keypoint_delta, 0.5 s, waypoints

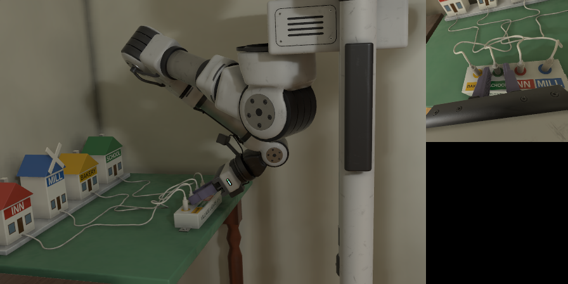R -67 399 1215, -85 50 14, 16 -1 99, 25. Base. Camera 1251, -1 21 98, 100 6 0

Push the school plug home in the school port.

R514416501530542489529544489 B500500500
